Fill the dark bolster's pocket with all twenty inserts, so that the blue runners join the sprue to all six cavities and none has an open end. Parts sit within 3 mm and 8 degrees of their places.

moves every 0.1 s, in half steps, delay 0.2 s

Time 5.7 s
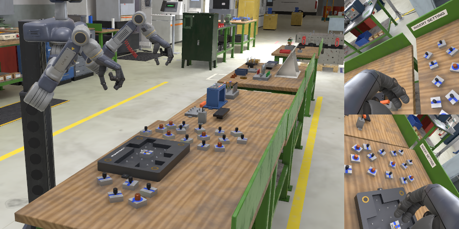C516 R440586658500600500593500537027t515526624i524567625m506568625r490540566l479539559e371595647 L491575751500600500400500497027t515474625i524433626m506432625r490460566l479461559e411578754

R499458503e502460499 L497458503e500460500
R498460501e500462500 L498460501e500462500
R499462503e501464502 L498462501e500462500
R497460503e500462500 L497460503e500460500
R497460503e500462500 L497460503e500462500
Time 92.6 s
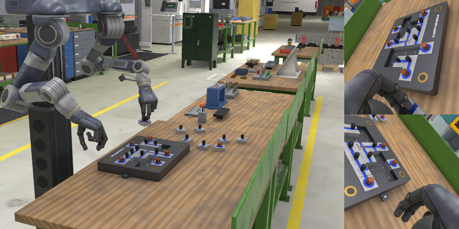C516 R432627591500600500599500514029t515525624i524569626m506569625r490540566l479539559e353596635 L472633705498600502470497595005t515464624i524445625m506443626r490458557l478459552e404585771

L496498389503560501500
L497498393502556499500
L497496398502552499500
L494502409503550501500
L494510420501548502500
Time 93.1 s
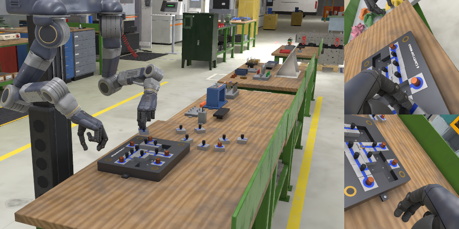C516 R432627591500600500599500514029t515525624i524569626m506569625r490540566l479539559e353596635 L472634675499600505525495597005t515464624i524445625m506443626r490457556l478458551e428605743

L496516444500540500500
L498522475499528498500
L499518496499516498500
hold
hold
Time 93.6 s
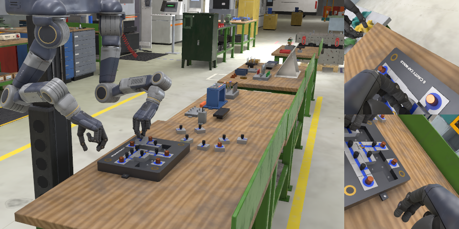C516 R432627591500600500599500514029t515525624i524569626m506569625r490540566l479539559e353596635 L472638656501600507561494579005t515464624i524445625m506443626r490457556l478458551e430606711

hold
L501506502499506503500
L501516502498512505500
L499514503t499490497m500507496
L498508501500504500500
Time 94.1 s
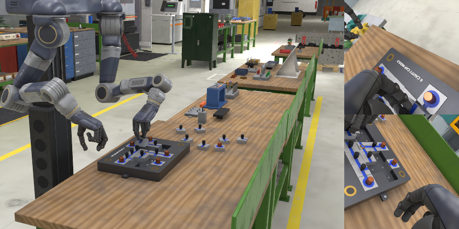C516 R432627591500600500599500514029t515525624i524569626m506569625r490540566l479539559e353596635 L472640657501600506565495576005t515464624i524445625m506443626r490457556l478458551e430606710

L498502501
L497500499
L496502499496498501500
L497504503492500503500
L499508509489500504500
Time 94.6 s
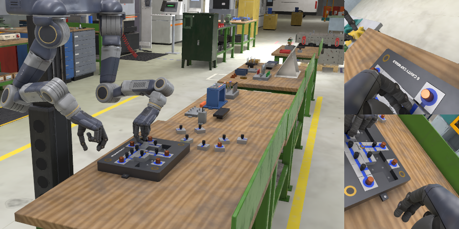C516 R432627591500600500599500514029t515525624i524569626m506569625r490540566l479539559e353596635 L472642656500600506568496573005t515464624i524445625m506444626r490457556l478458551e431606709

L499512511487500505500
L499514509491500503500
L499514504494500502500
hold
L499500503
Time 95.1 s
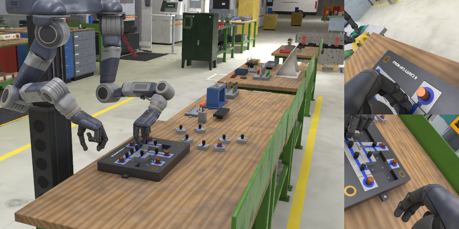C516 R432627591500600500599500514029t515525624i524569626m506569625r490540566l479539559e353596635 L471646657496600497568505574005t515464624i524445625m506443625r490457556l478458551e430607714

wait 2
Lt499495498i499502499m500503498
Lt500501500i500501500m500501500
Lt500502500i500498500m500499500
L498494501t500503500i500497500m500497500
L499480503t500503500i500496500m500496500
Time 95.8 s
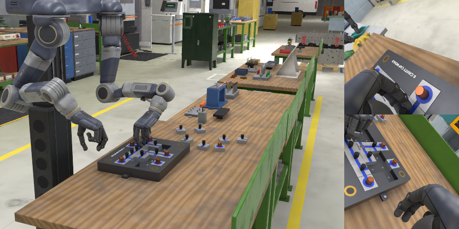C516 R432627591500600500599500514029t515525624i524569626m506569625r490540566l479539559e353596635 L471646657496600496568505573006t515465624i524445625m506443626r490457556l478458551e430607714

L502466506500498500500t500505500i500492500m500494500r500501502l500501501
L514460529500486500500t500503500i500494500r500503503l501502505
L530462557500472500500r500502506l500501503
L546478586502456499500t500501500i500498500m500498500r500501504l501502505
L554492604502444499500i500498500r500500503l500500503
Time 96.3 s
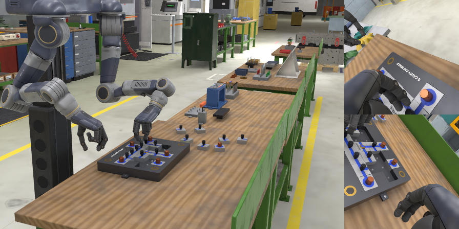C516 R432627591500600500599500514029t515525624i524569626m506569625r490540566l479539559e353596635 L473640660496600496564505576019t515470624i524437625m506436626r490459558l478459552e430607714

L559498611502440499500r500500502l500500503
L561500610502438499500r500500502l500500502e483496569
L560500608502438499500r500500502
L560500608502438499500r500500502
L560500608504438499500r500500502l501500501
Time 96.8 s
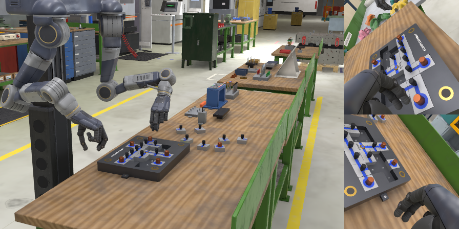C516 R432627591500600500599500514029t515525624i524569626m506569625r490540566l479539559e353596635 L488637687498600496519504598022t515471624i524435625m506435626r490460563l478460558e427607731

L560500608504440499500r500500502
L558500601504442499500
L553500592503446501500l500501501e560502378
L548504585503450501500e576494381
L545512577503450501500e563490432
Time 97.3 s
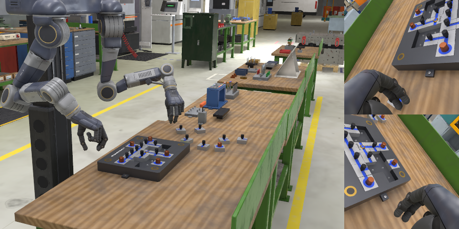C516 R432627591500600500599500514029t515525624i524569626m506569625r490540566l479539559e353596635 L504637716500600498461502592022t515471624i524435625m506435626r490460566l479460559e426607728

L532522557504458501500e528496476
L517528530504470501500e492502501
L506522511502484499500e480502509
Le487500506
L500500500
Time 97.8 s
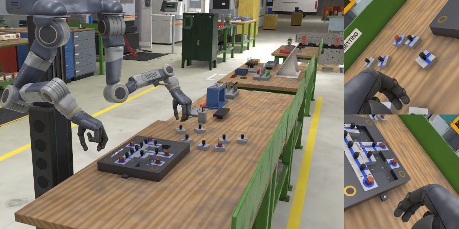C516 R433627591500600500599500514029t515525624i524569626m506569625r490540566l479539559e353596635 L514642734499600499427500569022t515471624i524434625m506435626r490460566l478461560e437606712

hold
hold
L500508500
L500520500t500499500i500501500m500502499
L498528501t500495500i500505500m500506499
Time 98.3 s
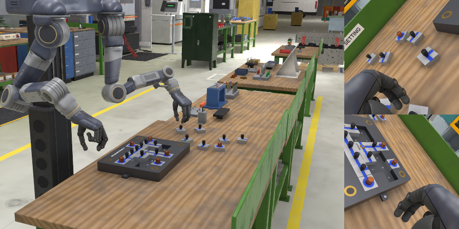C516 R432627591500600500599500514029t515525624i524569626m506569625r490540566l479539559e353596635 L514643734500600500426500567022t515471624i524434625m506435626r490460566l478461560e436606713

L498528501
L498524501t500495500i500505500m500505500
L499518503t500496500i500506500m500504500
L499510503t500496500i500506500m500504500
Lt499500500i500506500m500499500
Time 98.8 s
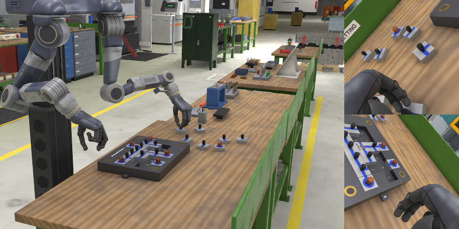C516 R432627591500600500599500514029t515525624i524569626m506569625r490540566l479539559e353596635 L514650734500600500426500567012t515467624i524439626m506440625r490460566l478461560e434607714

Lt500501500i499506500
L498500501t500496499i499502499m500502499
Lt501490497i499503498m500505498r500499498l500499498
Li499501499m500505499r500500497l501500497
L500500500i499502499r500500497l501500497
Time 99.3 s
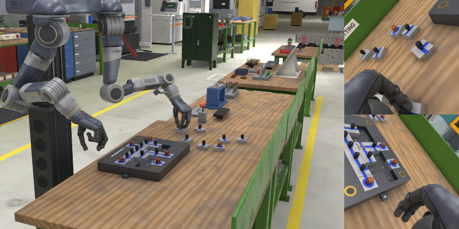C516 R432627591500600500599500514029t515525624i524569626m506569625r490540566l479539559e353596635 L514651734500600500426500567008t515466625i524446626m506441625r490460566l478461560e433607715

Li499503499r500500497l501499497
Lr500500497l501500497
L498488501t501491497r500500497l500500498
L498470501m499505498r500500497l500500498
L496444495500502500500t501490497i499504498l500500498
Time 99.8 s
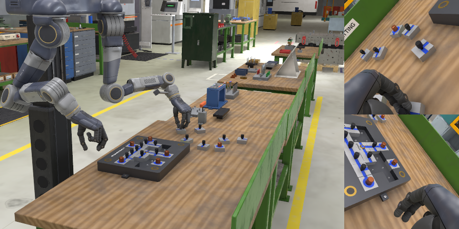C516 R432627591500600500599500514029t515525624i524569626m506569625r490540566l479539559e353596635 L515651734500600500426500567006t515464624i524445626m507442625r490460562l479460556e433607715

L491426486500504500500i499505498m500507497r500499497l500499498
L488434479499506498500t501489497m500507497l500499498
L487462473e469506540
L486482471498504501500r500499499l500499499e435506607
L484486472498506501500
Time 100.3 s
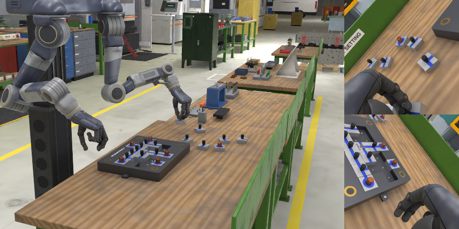C516 R432627591500600500599500514029t515525624i524569626m506569625r490540566l479539559e353596635 L514638731500600500428501569005t515464624i524445625m506442626r490459558l479460552e435607714

L485486474497506499500
L486488471497504499500t500489496r499499499l500499499
L486488467497504499500
L476490443497508499500
L461496412497512499500
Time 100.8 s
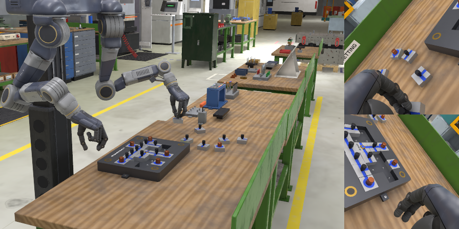C516 R432627591500600500599500514029t515525624i524569626m506569625r490540566l479539559e353596635 L510634723500600499431501572005t516463624i524445625m506442626r490458557l478458551e422606734

L451498392496514499500
L449498387494514500500
L451498386494516500500
L451498386496516499500
L453498387496514499500
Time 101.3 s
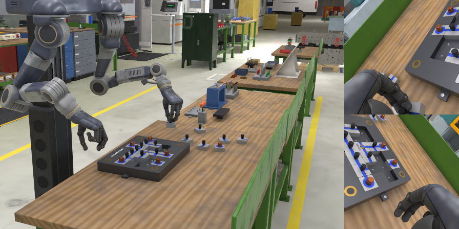C516 R432627591500600500599500514029t515525624i524569626m506569625r490540566l479539559e353596635 L500633699500600496439504579005t515463624i524445625m506442626r490458556l478458551e416603747

L453496387496514499500t500490497m500508496r500499500
L451496388496516499500
L451496388496516499500
L452498390496514499500
L452498390494514500500
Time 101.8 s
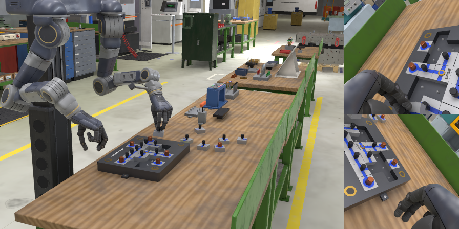C516 R432627591500600500599500514029t515525624i524569626m506569625r490540566l479539559e353596635 L488633667500600492451507587005t515464624i524446625m507442626r490457556l478458551e422604745

L452498390494516500500
L454496389496516499500
L458502400496514499500
L463508417496512501500
L476518447496510501500
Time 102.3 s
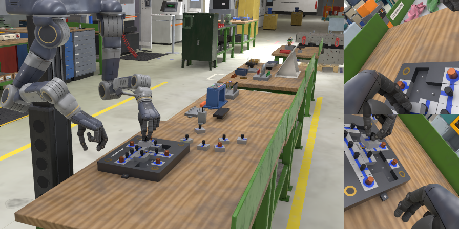C516 R432627591500600500599500514029t515525624i524569626m506569625r490540566l479539559e353596635 L475633636498599489464510593005t515464624i524446625m507442626r490457556l478458551e430607730

L488526477496506499500
L494522496497504499500i499503499m499508496
L499508503498502501500
hold
hold
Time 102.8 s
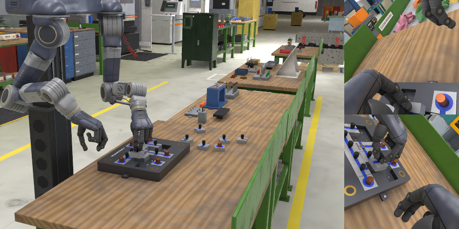C516 R432627591500600500599500514029t515525624i524569626m506569625r490540566l479539559e353596635 L469639622497599487472512595005t515464624i524446625m507442625r490457556l478458551e432607723

L499496503
hold
hold
L498496505
hold
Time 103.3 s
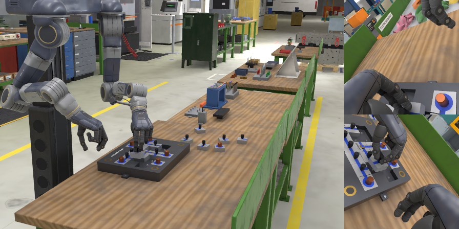C516 R432627591500600500599500514029t515525624i524569626m506569625r490540566l479539559e353596635 L470639622497599486472512595005t515464624i524446625m506442625r490457556l478458551e432607723

hold
L499496503
hold
L499500503500502500500
L499512504499506498500
L501520504497508497500
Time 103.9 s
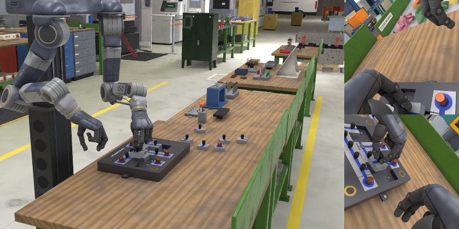C516 R432627591500600500599500514029t515525624i524569626m506569625r490540566l479539559e353596635 L469639622497599486472512595005t515464624i524446625m506442625r490457556l478458551e432607723

L499514504497506499500
L500506506
hold
L500500506
L499500504504500499500
